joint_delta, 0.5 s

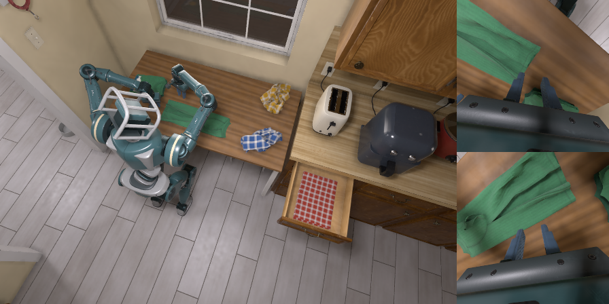R joints 104 14 -99 77 -71 90 -99, 488 -29 948, -9 0 -100, 33 94 -3, 33. L joints 119 36 -109 126 -80 76 -75, 363 105 938, 14 0 -99, -32 95 -5, 33. Torso joints 312. Base. Camera -405 -623 2278, 41 12 -91, 31 -95 2

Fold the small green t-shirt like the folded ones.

R437386497388474477393500 L450463471523406465469500 B500500500
